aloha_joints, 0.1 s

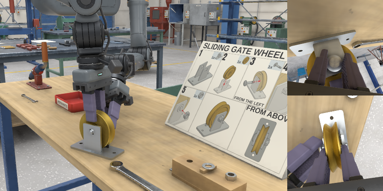R joints 93 37 -115 100 -64 -4 -50, 484 -198 97, 6 3 -100, 38 -93 0, 24. L joints 9 -2 -46 92 -2 -51 -29, 473 -160 57, 55 -51 -66, 84 33 43, 29. Torso joints 513. Base. Camera 1181 -567 355, -77 58 -25, 60 80 1
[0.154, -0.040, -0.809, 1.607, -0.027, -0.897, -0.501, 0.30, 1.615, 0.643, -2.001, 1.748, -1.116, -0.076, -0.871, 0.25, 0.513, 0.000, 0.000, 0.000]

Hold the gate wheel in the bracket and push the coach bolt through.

[0.157, -0.042, -0.811, 1.602, -0.023, -0.894, -0.501, 0.41, 1.621, 0.646, -1.998, 1.751, -1.122, -0.071, -0.870, 0.00, 0.514, 0.000, 0.000, 0.000]
